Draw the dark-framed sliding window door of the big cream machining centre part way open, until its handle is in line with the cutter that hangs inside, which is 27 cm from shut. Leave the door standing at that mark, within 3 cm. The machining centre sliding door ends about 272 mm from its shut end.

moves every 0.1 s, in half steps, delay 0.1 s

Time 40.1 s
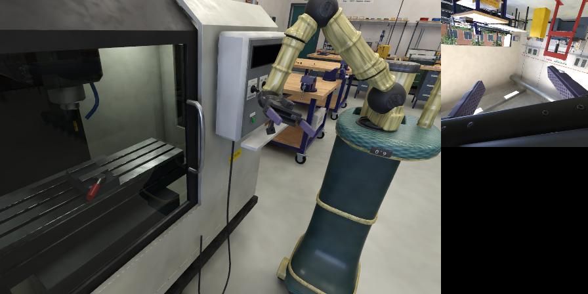C528 R557564403519507402591535520110e579488463

hold
R498502497505500504500
R496506491511500509500
R493508486519500514500
R489512483528500520500
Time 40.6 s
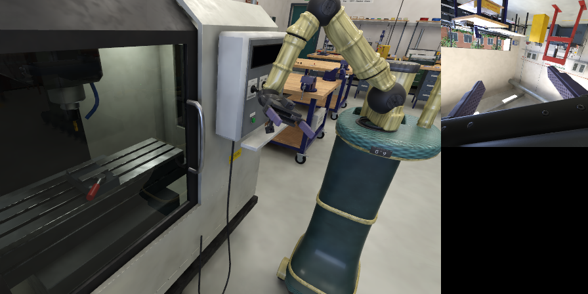C528 R556565402518513403590538522110e580487462

R486514486530500523500
R485514488531500525500
R484516494533500524500
R482514498533500524500
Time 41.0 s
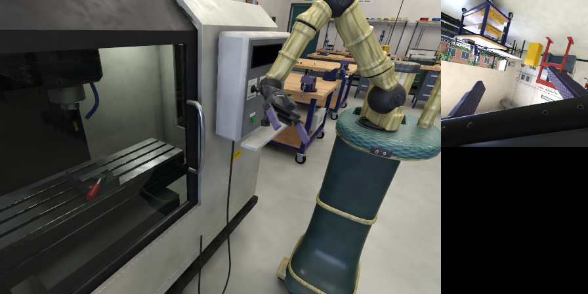C528 R553568399514537408582547532110e586481456

R480514499530500523500
R478514503530500523500
R477514508531500525500
R478512510531500525500
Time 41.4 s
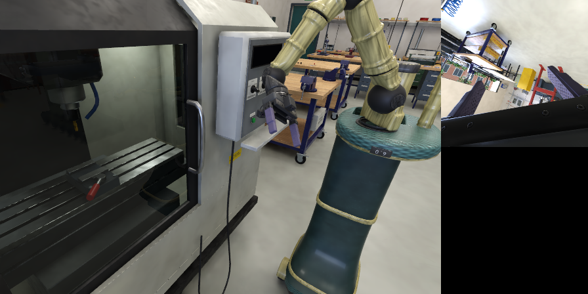C528 R549571399506559419573552543110e593476451

R476512511530500523500
R475512512530498523500
R472512516529498526500
R475512519529500526500
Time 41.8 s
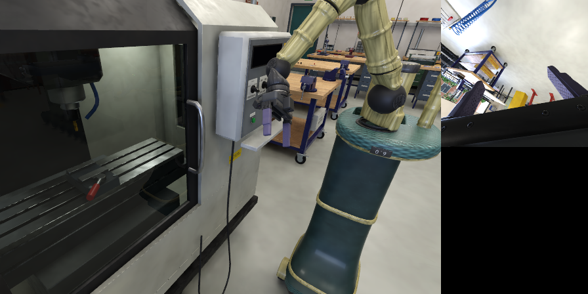C528 R543574402494575434563554556110e598472447

R476512521531500525500
R471510522531500525500
R470510523528498524500
R471510524528498524500
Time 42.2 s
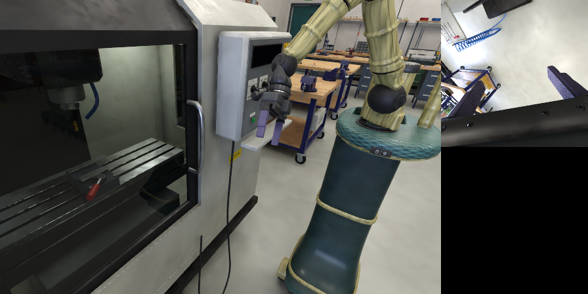C528 R536576407477586454551551569110e603470442

R470510527529500526500
R468510528529500526500
R468510528529498526500
R468510531529498526494
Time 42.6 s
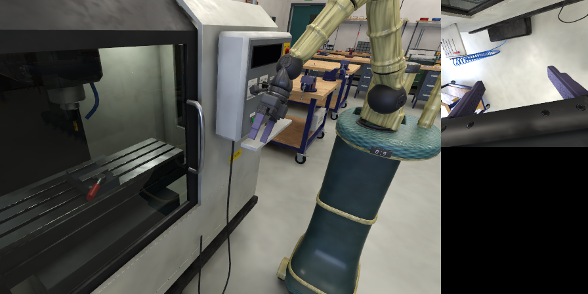C528 R530579412461588472541544580110e605470439

R468508536528500524500
R468508536527500525491
R467508537528500527500
R466510542528500527492
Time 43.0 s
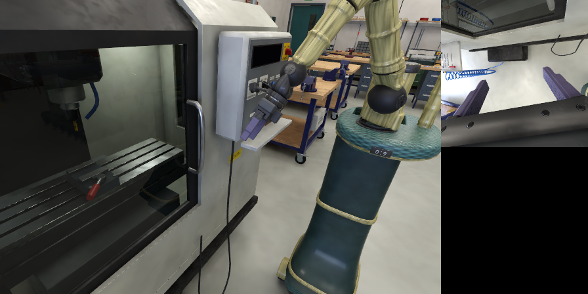C528 R523580419446584487534535587096e603470439

R466508542527498525500
R464508543527500525492
R464508546528500527500
R464510551528500527500
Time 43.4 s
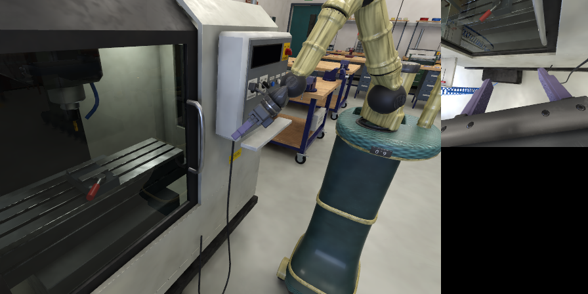C528 R515582430429571505528521594080e595475442

R462510554527500525500
R457512558527500525500e451540506
R455516554525500527500e447546507
R452518551521500524500
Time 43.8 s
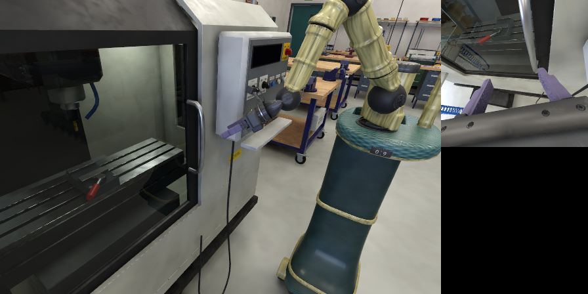C528 R506585441417554517525507597080e585483443

R456516539518500519500
R463514527513500513500
R474512515508500509500
R487506506
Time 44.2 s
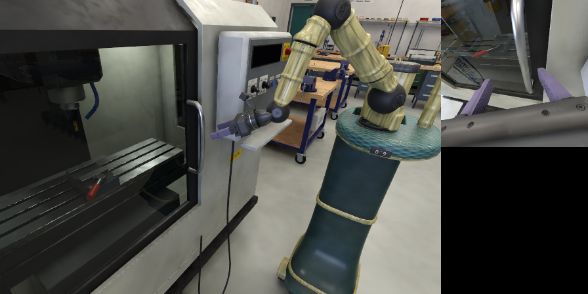C528 R498588447412543522524500597080e579490442

hold
hold
hold
hold
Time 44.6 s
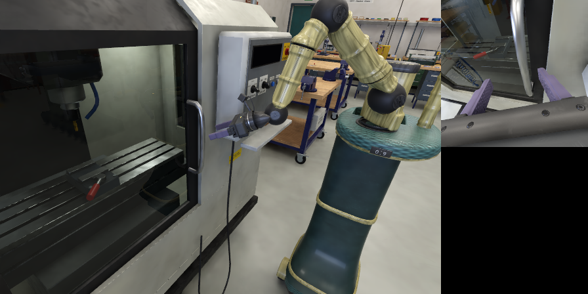C528 R497589448412542522524500597080e577492442

R477504516500498500500
R455510530500496500494
R440518540
R439520534500496500480
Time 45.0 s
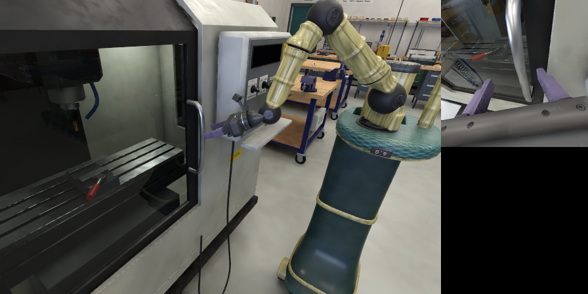C528 R491590452412542521523500597074e575494444

R449518525
R462514516500498500460
R475508509500500500460
R488506503500500500465
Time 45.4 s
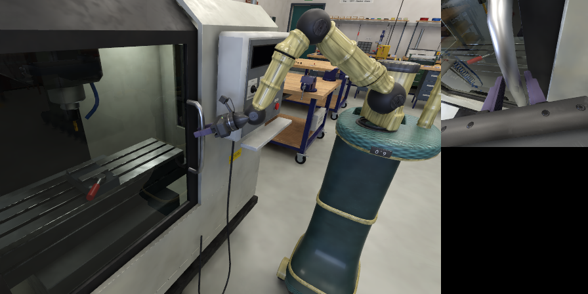C528 R480594457411542520522500598020e570501449

R492502498
hold
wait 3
R484502487
R475502473
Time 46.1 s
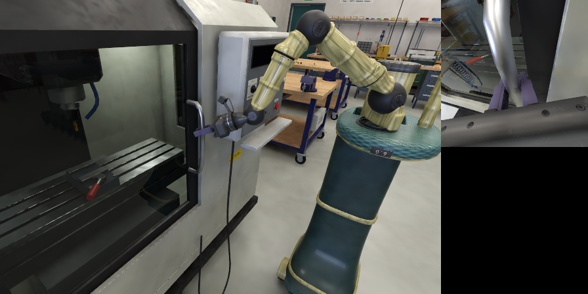C528 R480594457411542520522500598020e569501449

R462502453
R448502434
R437502417e489532455
R434502412
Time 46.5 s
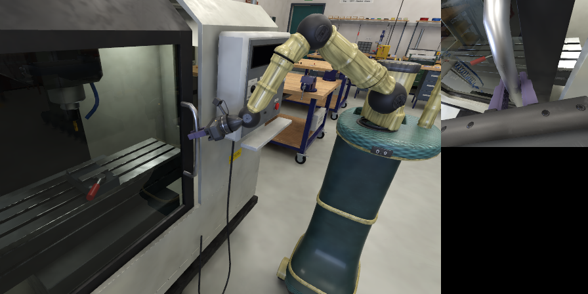C528 R474594448412542520522500597020e569504443

R435504414
R435504414
R435504414
R433504415
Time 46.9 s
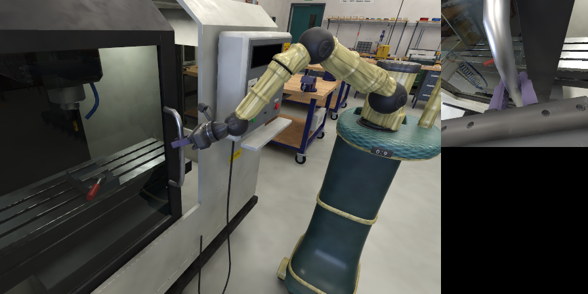C528 R461594428412542521523500597020e567515428

R435504414
R435504414
R437504420
R444504427
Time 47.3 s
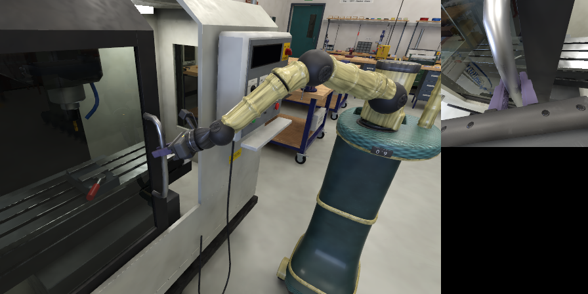C528 R449594411412542521523500597020e565530419

R453504440
R462504453
R472504468
R478504478
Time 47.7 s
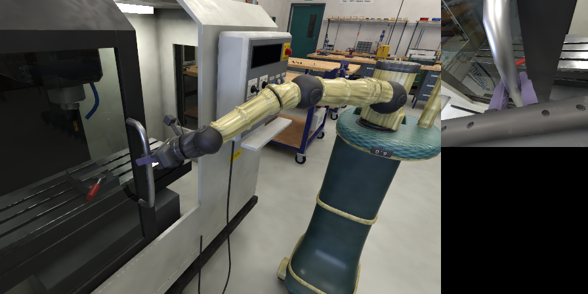C528 R442594401412542521522500597020e562545419

hold
hold
hold
R494504499500498500540
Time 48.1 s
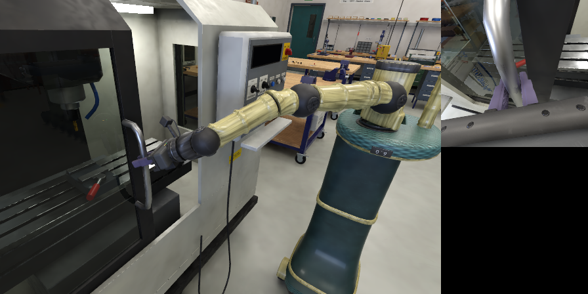C528 R442594400412542520522500598020e562549419

R496502498500498500540
R509496496500498500540
R530486492500498500540
R553470486500498500540
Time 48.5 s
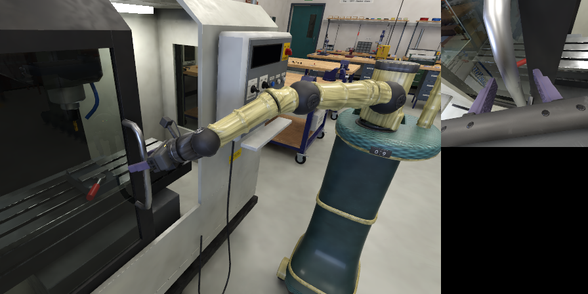C528 R443594399411542519521500598074e562546419

R567468484500500500526
R578462484
R587458483
R584458485
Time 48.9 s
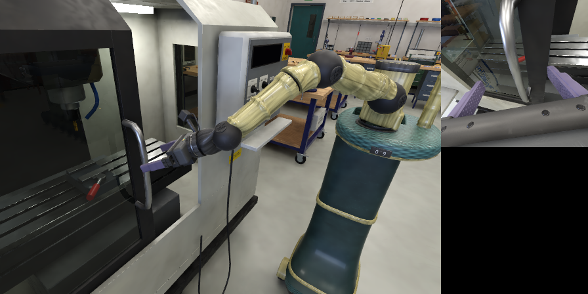C528 R460585395411542519520500598110e573519411

R568468486
R542482491
hold
R503498501
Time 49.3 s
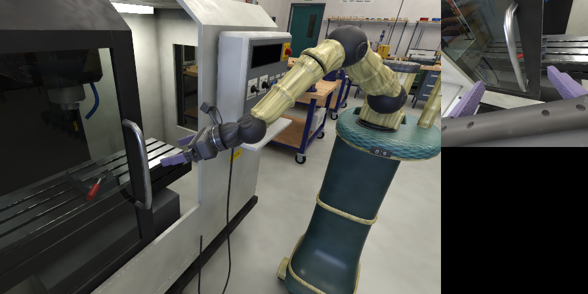C528 R470581393411542519521500598110e579510409

hold
hold
hold
hold
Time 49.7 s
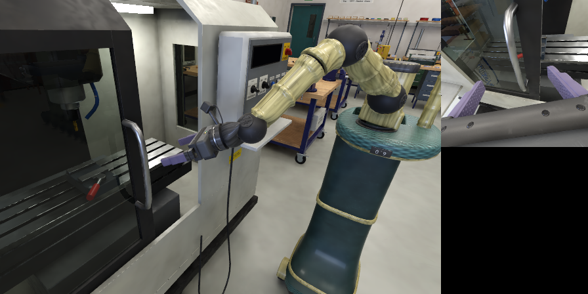C528 R470581394411542519521500598110e579510409

hold
R500500500
hold
hold
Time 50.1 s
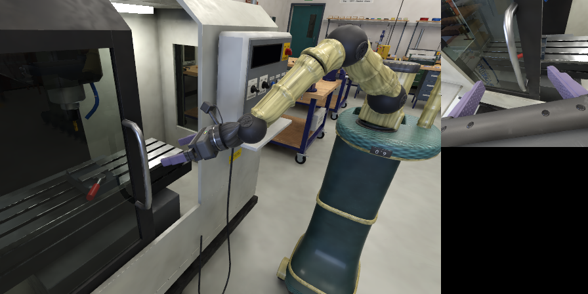C528 R469581394411542519521500598110e579510409

hold
hold
hold
hold
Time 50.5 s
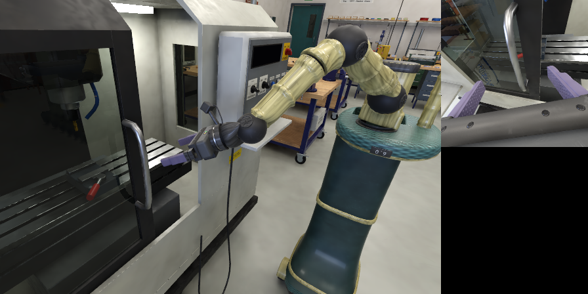C528 R469581394411542519521500598110e579510409

done
